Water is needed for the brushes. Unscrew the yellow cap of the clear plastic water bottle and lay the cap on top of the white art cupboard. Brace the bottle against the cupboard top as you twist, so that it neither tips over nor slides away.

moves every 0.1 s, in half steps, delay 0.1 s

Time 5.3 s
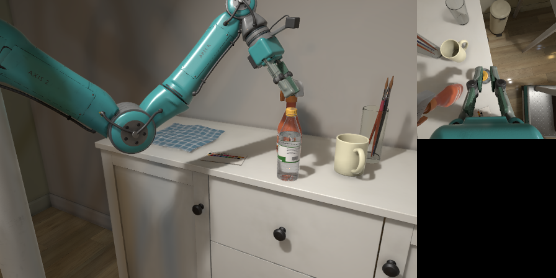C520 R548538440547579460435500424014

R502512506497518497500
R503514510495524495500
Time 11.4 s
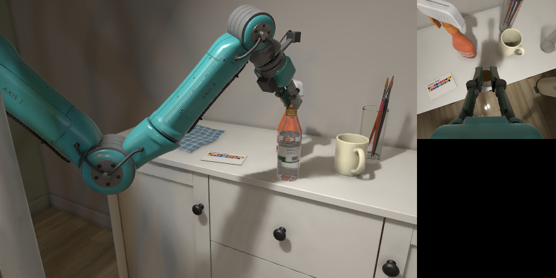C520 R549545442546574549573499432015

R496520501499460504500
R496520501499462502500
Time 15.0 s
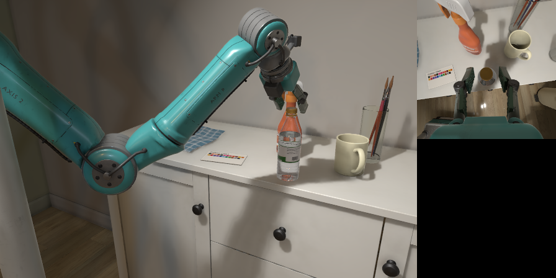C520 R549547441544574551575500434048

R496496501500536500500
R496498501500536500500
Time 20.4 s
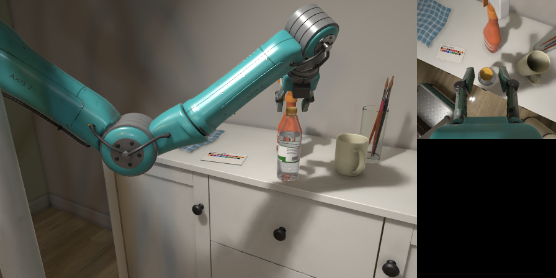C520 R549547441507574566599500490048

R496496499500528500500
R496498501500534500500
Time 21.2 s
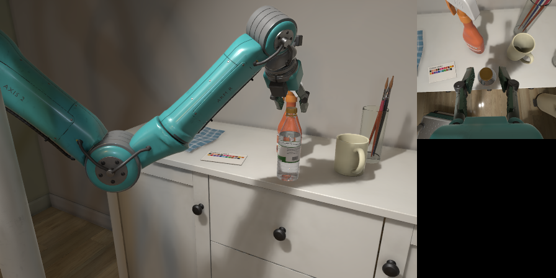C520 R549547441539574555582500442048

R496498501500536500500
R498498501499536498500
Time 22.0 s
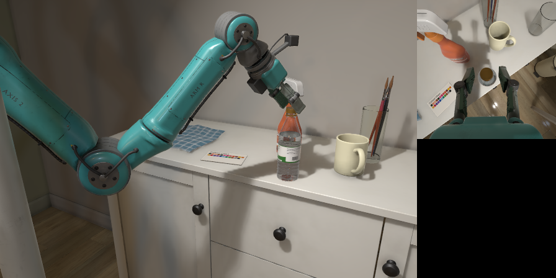C520 R549547442562574526538501407048

R498498499498528499500
R496498501500520500500
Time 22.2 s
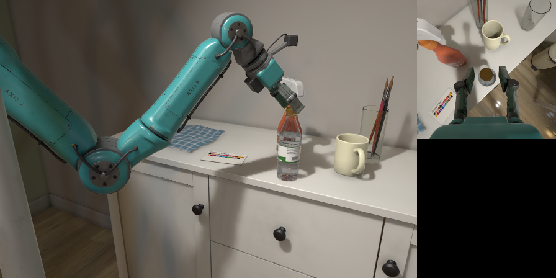C520 R548547442565574517526500403048

hold
R498496501
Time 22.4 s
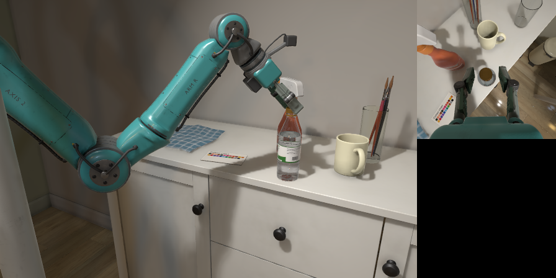C520 R548547442566574513519500402048

hold
R499498498500500500460
R498498499500502500460
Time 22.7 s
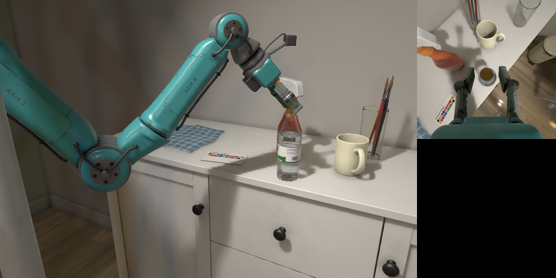C520 R548547442566574513519500402048

R498496499500500500460
hold
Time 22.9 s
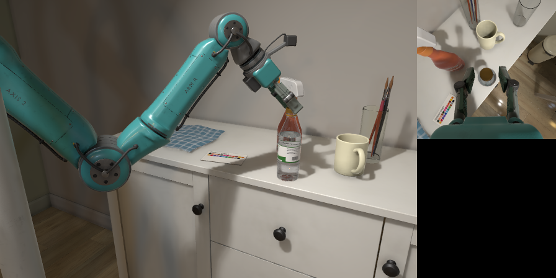C520 R548547442566574512519500402042

R499498498500500500465
hold
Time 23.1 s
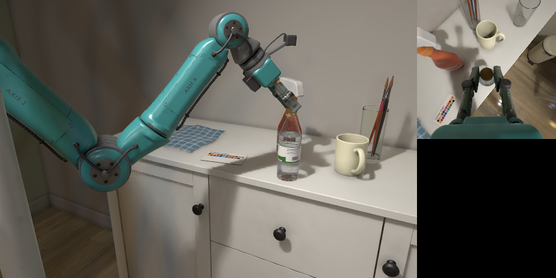C520 R548547442566574513519500402027

R498502499
R498506499
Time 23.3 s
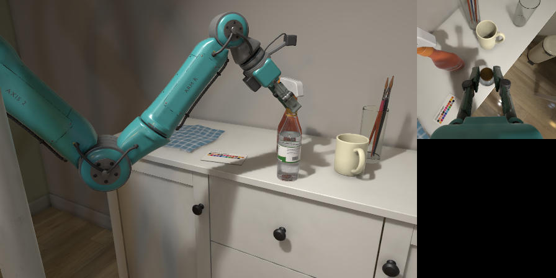C520 R548547442566574513519500402026

R500510500501496502500
R500514500499488502500
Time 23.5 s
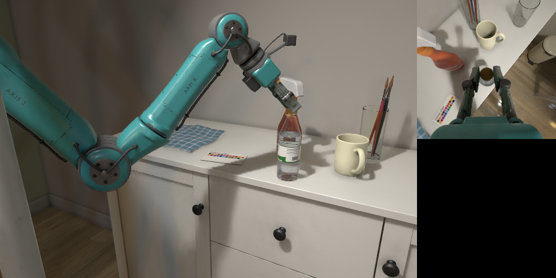C520 R548547442566574514520500402027

R499514498499478502500
R499514498501468502500
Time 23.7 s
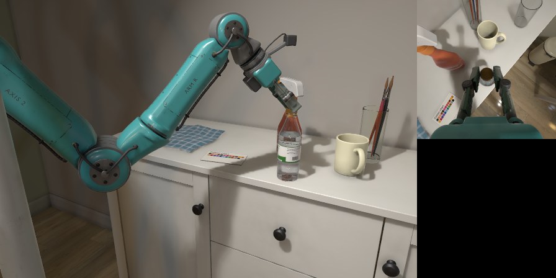C520 R548547442565574517525500403027

R501514498499464502500
R501514498499462502500
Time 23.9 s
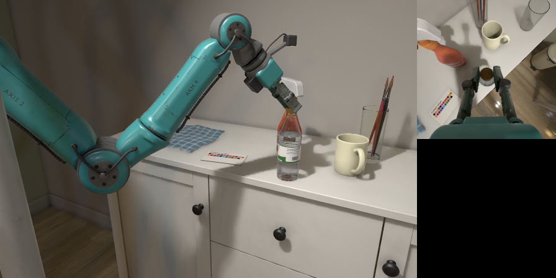C520 R548547442563574525537500407027

R499514498499462504500
R499514498499462502500
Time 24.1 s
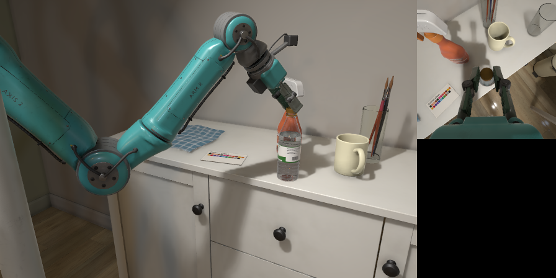C520 R548547442557574535553500415027

R500514500499462502500
R500514500499462502500
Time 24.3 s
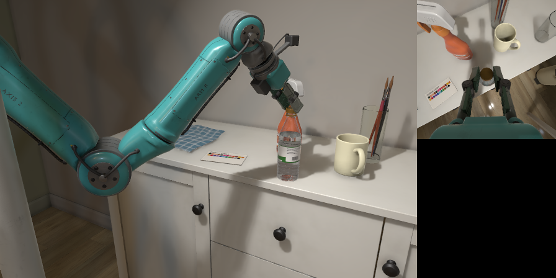C520 R549547441553574541561499421027

R500512500499462502500
R500512500499462502500
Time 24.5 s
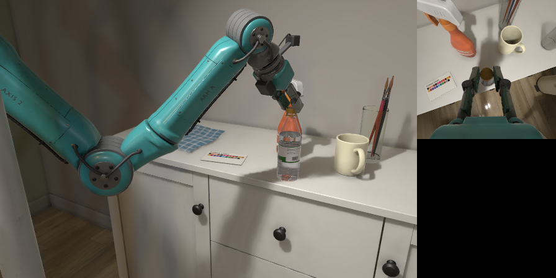C520 R549547441547574548572499431027

R500512500499462502500
R500512500499462502500
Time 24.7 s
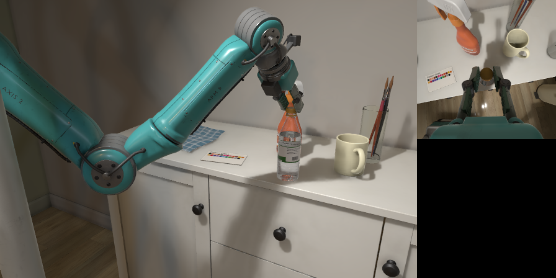C520 R549547441537574555583500444027

R500512500499464502500
R498512501499464502500
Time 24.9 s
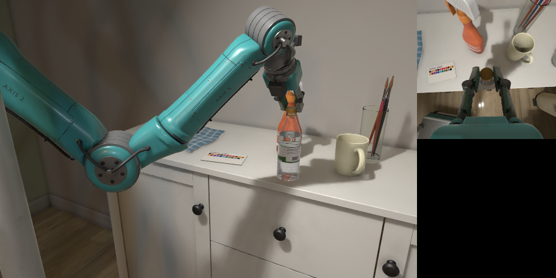C520 R549547441531574559588500453027

R498512501498462501500
R498512501498462501500
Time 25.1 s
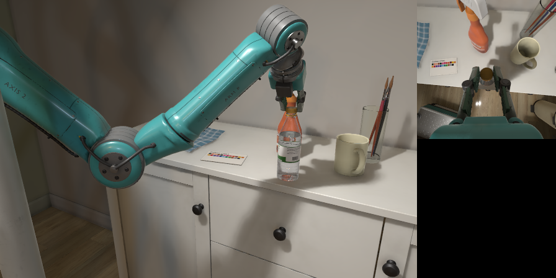C520 R549547441523574563594500466027

R498512501499466502500
R498512501499472502500
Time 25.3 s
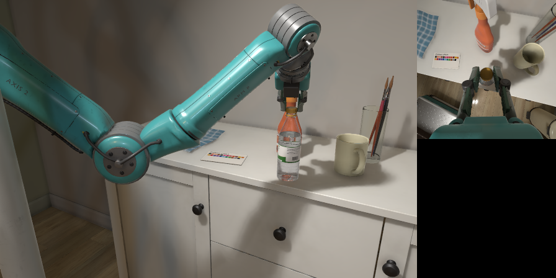C520 R549547441512574566598500482027

R498508501500480500500
R498504501
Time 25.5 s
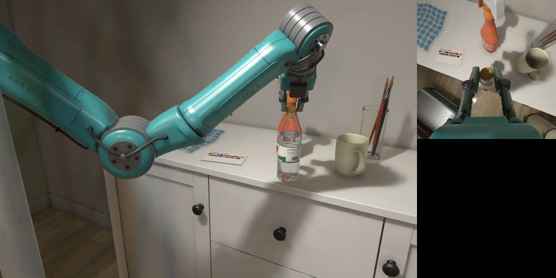C520 R549547441508574566599500488027

R498498499
R498492499
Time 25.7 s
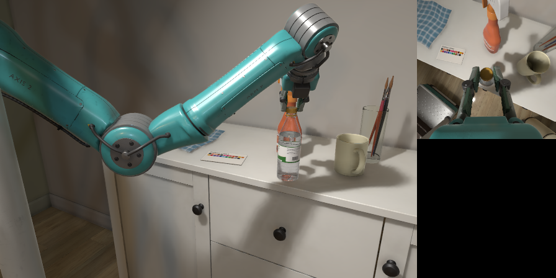C520 R549547441506574567600500491026

R498484499
R498478501
